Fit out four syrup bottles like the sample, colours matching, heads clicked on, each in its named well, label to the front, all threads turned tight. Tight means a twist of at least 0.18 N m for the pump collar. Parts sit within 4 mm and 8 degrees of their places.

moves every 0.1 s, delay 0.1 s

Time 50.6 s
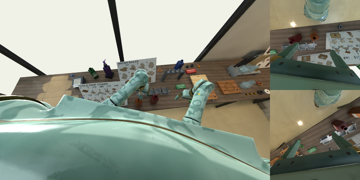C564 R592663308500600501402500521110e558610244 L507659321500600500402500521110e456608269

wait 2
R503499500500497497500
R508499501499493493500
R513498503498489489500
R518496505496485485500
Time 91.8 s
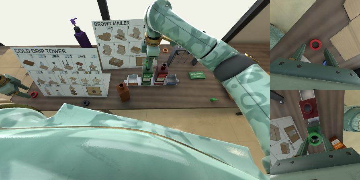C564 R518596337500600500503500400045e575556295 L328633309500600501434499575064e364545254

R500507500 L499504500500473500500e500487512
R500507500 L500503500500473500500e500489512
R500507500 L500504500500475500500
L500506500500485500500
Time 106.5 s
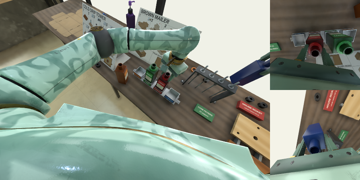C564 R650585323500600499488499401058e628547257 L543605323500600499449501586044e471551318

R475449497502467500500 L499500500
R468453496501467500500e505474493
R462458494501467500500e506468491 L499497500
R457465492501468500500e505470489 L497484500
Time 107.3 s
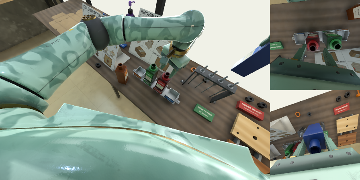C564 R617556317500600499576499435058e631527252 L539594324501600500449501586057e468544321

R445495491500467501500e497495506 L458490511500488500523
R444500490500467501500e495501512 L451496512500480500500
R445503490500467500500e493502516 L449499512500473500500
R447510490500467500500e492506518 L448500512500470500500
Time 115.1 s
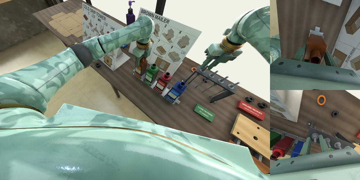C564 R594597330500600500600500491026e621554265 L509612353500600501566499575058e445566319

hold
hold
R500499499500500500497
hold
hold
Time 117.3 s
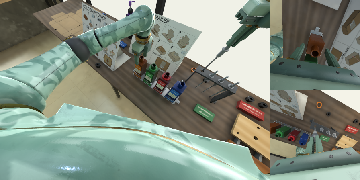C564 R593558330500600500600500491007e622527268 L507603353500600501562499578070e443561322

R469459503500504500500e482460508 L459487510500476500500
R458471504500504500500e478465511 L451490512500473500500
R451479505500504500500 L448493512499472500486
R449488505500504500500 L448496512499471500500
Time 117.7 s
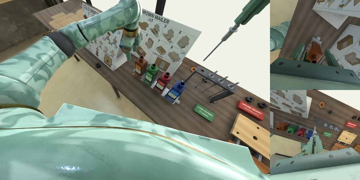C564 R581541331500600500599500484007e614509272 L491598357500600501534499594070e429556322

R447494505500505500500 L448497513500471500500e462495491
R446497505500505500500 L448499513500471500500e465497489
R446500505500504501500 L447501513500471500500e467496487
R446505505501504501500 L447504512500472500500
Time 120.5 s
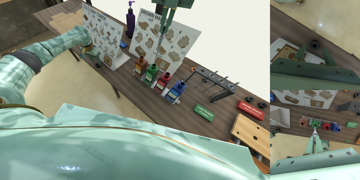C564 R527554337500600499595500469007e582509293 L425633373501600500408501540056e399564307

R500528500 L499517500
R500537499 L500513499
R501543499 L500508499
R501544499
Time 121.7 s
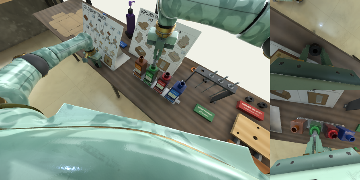C564 R527586337500600499595500469007e586530296 L425641373501600501408500539037e402567307

R500499499
hold
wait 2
R500510500 L502482499
R500519500 L503462498
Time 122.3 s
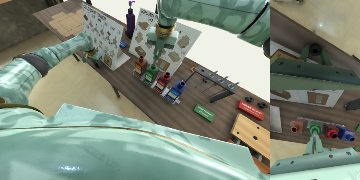C564 R527587337500600499595500469007e586530296 L426641373501600500408501540037e402567307

R500518500 L505450497
R500512500 L509447496
R500506500 L514448495
R500502499500499500515 L520450492499499500500
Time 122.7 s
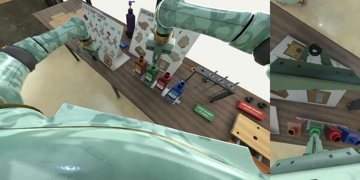C564 R527594337500600499595500469007e585535296 L429619372501600501408500540037e396560307

L526454490499492500500
L531457489499485500500
L536461486499480500500
R501496500 L540466485500477500500
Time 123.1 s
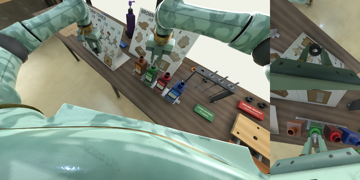C564 R527594337500600499595500469022e585535296 L441600368501600501403501525037e396551310

R502480499 L543471484500475500500
R504464499 L545475483499475499500
R511457497 L547479482499476499500
R521458495500501500500 L548482482500476500500
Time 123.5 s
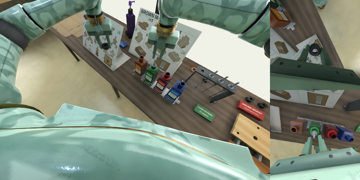C564 R528584337500600499595500470022e586530295 L460588361501600500401501488037e402543315

R533470492500506500500 L549486482500475500500
R543483491500512500500 L550489482500475499500
R549493490500520500500e537489476 L550491482500476499500
R552498489499527500506e536488473 L550493481500479500500
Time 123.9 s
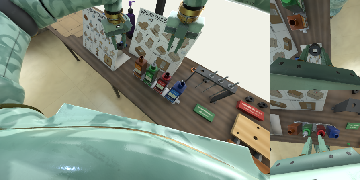C564 R547572333500600500588500452022e602520286 L485582352501600500415501448037e419533323

R554501488499530499500e534494472 L549495481500485500500
R554502488500531499500e533498470 L550496481500491499500
R554504488500531500500e531499468 L550498482500496499500
R554505489500530500500 L550500482
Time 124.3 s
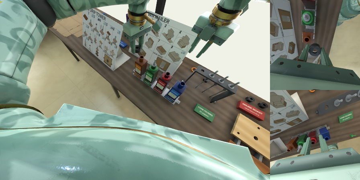C564 R568573329500600500561500421028e613518276 L505580345501600500424501435037e432530326

R552507489500524499500 L547503483
R552510489499518499500 L541506484
R550515489499510500500 L527507489500499499500
R545520490 L513507495
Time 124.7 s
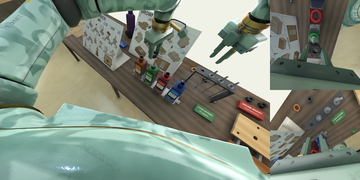C564 R591577324500600500532500405028e624520263 L524582338501600500424500435037e451529326

R531523493 L504505498
R517523496 L500502500
R507514498
hold
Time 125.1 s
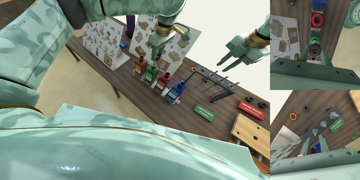C564 R603587322499600499531499405028e630527255 L526584338502600499425501434037e454530325

hold
R499499500
hold
L499500499
R499500500
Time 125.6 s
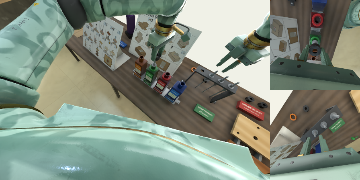C564 R603587322500600499531499405028e630528255 L526584338502600499424501434037e454530325

Le500504500
hold
hold
hold
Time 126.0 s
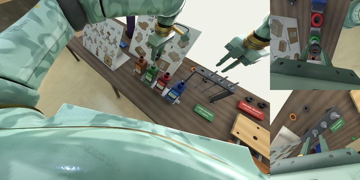C564 R603588322500600499531500405028e630528255 L526584338502600499424501434037e454532325

R500507500 L500506500
R500514499 L500513500501500501500
R500519499 L500521500
R500520500 L500525500
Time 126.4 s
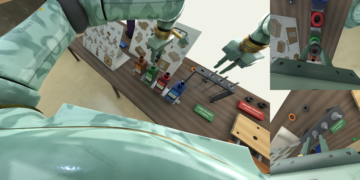C564 R603592322500600499531499405028e630529255 L526588338501600500425501434037e455533325

R499514500 L500522499
R499507499 L500514499500504499500
R500502499 L500507499500523500500
R500500499501500499479 L500503499500542500500
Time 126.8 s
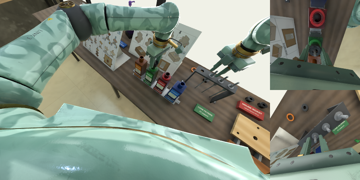C564 R603597322500600499531499405028e630532256 L526597338501600500420501440037e455539325

L500501500500550500500e500517498
R500500500500500500500 L499501500500551500500
L499502500500551500500
L500502499500552501500
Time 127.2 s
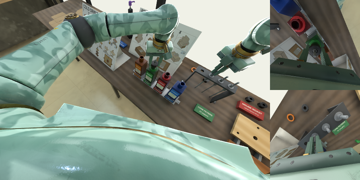C564 R603598322500600500531500405007e630532256 L526598338501600500401501511037e455546324

L501502499500552501500
L500502500500551500500e503516496
L500501500500552500500
L500501500500552500500
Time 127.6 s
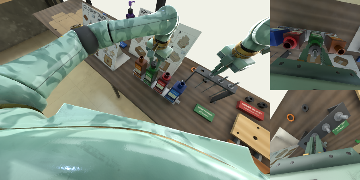C564 R603598322500600500531500405007e630532256 L526599338501600500439501579037e456552323

L500502500500551500500
L499502500500552500500e503516495
L499502500500552500500
L500503500500551500500
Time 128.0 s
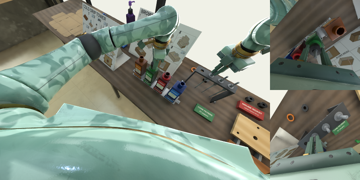C564 R603597322500600500531500405007e630532256 L526599338500600500514500599037e457557321

L499503500500551500500
L499502500500552500500e504515493
L499502500500552500500
L499503500500552500500
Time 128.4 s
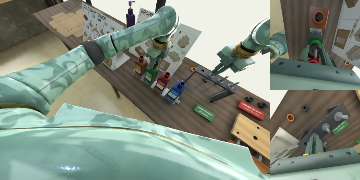C564 R603597322500600500531500405007e630532256 L526599338501600500581500559037e459563319

L499503500500552500500e501505497
L499503500500551500500e498500501
L499503500500552500500
L499503500500552500500e499503499
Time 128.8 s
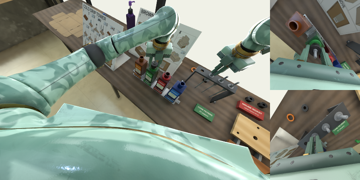C564 R603597322500600500531500405007e630532256 L526599338501600500597499474037e459565318

L499503500500551500500
L499503501500551500500e499501499
L499503501500552500500e498499501
L499503500500552500500
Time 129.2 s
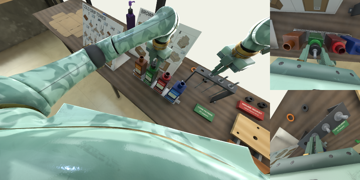C564 R603598322500600500531500405007e630532256 L526599338501600500558499418037e459565318

L499503500500552500500e500503499
L499502500500552500500
L499502500500552500500
L500502500500548500500
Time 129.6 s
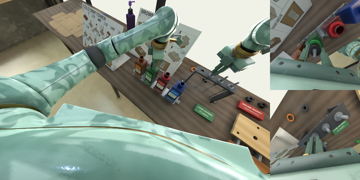C564 R603597322500600500531500405007e630532256 L526599338501600500481500402037e459566317

L499502500500530501500
L499502500500510500500
hold
hold
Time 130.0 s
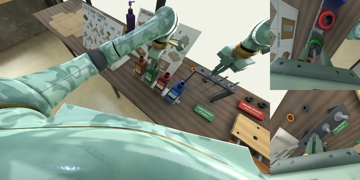C564 R603597322500600500531500405007e630532256 L526600338501600500447500415037e461569316

L499502500500500500512
hold
hold
hold
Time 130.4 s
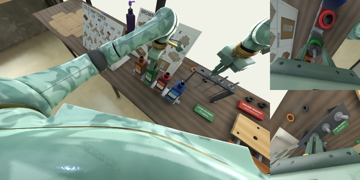C564 R603597322500600500531500405007e630532256 L525600338501600500447500415049e461569315

L500499499500496500500
L500499500500477500500
L500499500500458500500
L500498500500450500500
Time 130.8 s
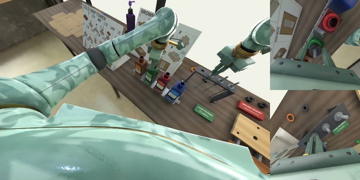C564 R603597322500600500531500405007e630532256 L525600338501600500469500405049e460568316

L500498499500449500500
L500499499500448500500
L500499499500448500500
L500498500500449500500e497490505
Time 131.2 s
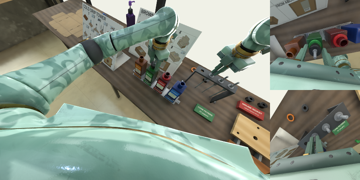C564 R603597322500600500531500405007e630532256 L526600338501600500546500411049e458562319

L500498500500448500500
L500499500500448500500
L500499499500449500500
L499499499500449500500
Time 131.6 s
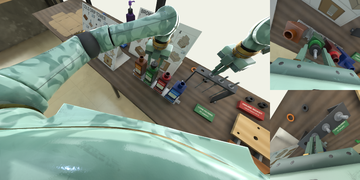C564 R603597322500600500531500405007e630532256 L526599338500600500596500470049e456556322

L499499500500448500500
L500499500500448500500
L500500499500448500500e499491502
L500500499500448500500
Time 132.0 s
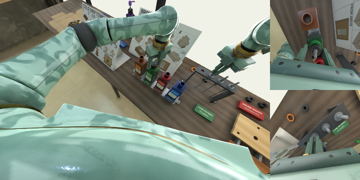C564 R603597322500600500531500405007e630532256 L526599338500600500588500548049e455550323

L500499500500448500500
L500499500500449500500
L500499499500449500500
L500499499500449500500
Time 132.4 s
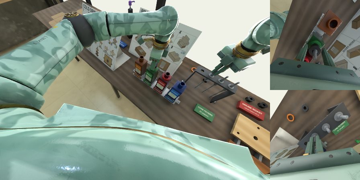C564 R603597322500600500531500405007e630532256 L526599338500600500527500596049e455545324

L500500500500448499500
L500500500500448499500
L499499500500449500500
L499499499500449500500
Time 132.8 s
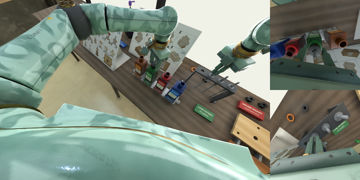C564 R603597322500600500531500405007e630532256 L526599338501600500442500581049e455537325

L500499499500448500500
L500499499500448500500
L500499500500449500500
L500500500500449500500
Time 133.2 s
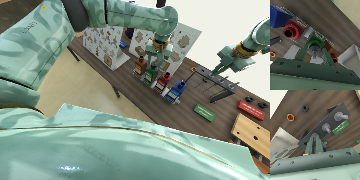C564 R603597322500600500531500405007e630532256 L526599337501600500401501516049e456531325

L500500500500448500500
L500499500500448499500
L499499499500448499500
L499499499500448500500
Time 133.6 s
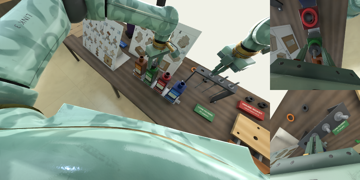C564 R603597322500600500531500405007e630532256 L526599338501600500415501448049e457526324

L500499500500453500500
L500499500500471500500
L500500499500490500500
L500500499
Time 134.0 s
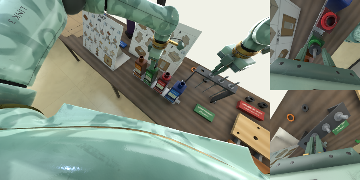C564 R603597322500600500531500405007e630532256 L526598337501600500455500411049e459520323

hold
L500500500500501500485
hold
hold
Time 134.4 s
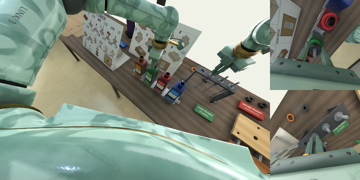C564 R603597322500600500531500405007e630532256 L526599337501600500455500411037e459520323

hold
L500499499500503500500
L500500499500522500495
L500500499500542500500
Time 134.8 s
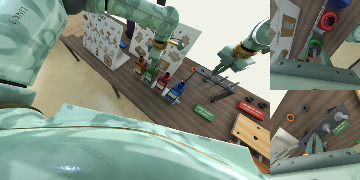C564 R603597322500600500531500405007e630532256 L526599337501600500449501414037e459520323

L499500500500550500500
L499500500500552500500
L499500500500552500500
L500500500500552500500
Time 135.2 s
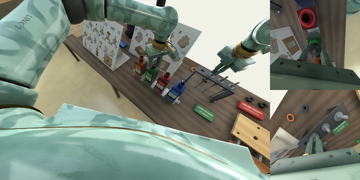C564 R603597322500600500531500405007e630532256 L526599338501600500404501473037e457527325

L500500500500551500500
L499500500500552500500
L499501500500552500500
L500501500500552501500
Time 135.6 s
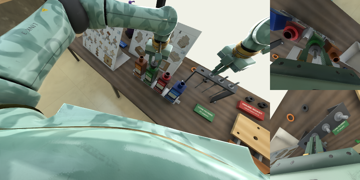C564 R603597322500600500531500405007e630532256 L526599338502600500413502550037e455533325

L500501500500552501500
L499501500501551500500
L499501500501552500500
L499501500500552501500
